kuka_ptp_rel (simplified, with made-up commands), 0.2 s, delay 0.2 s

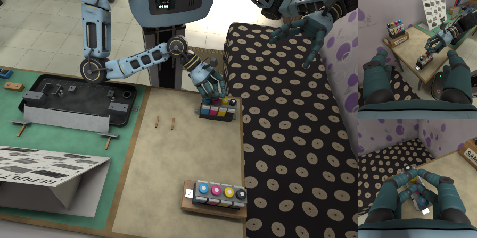R joints 31 24 -65 127 7 -69 130, 424 74 134, 63 53 -57, 64 -77 -1, 0, tips 19 -5 130, 19 8 130, -19 5 130, -19 -8 131. L joints -2 53 28 114 -64 86 -138, 421 279 291, 32 -85 -41, -94 -35 1, 112, tips 19 66 131, 19 -66 131, -19 -66 131, -19 66 131. Torso joints 708. Base. Camera 785 -204 679, -48 17 -86, 29 96 3

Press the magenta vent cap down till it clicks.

R: PTP_REL {A1 0.05, A2 -0.14, A3 0.01, A4 -0.66, A5 0.18, A6 0.39, A7 -0.32}
L: PTP_REL {A1 0.27, A2 0.15, A3 -0.29, A4 -0.28, A5 0.05, A6 -0.03, A7 -0.05}
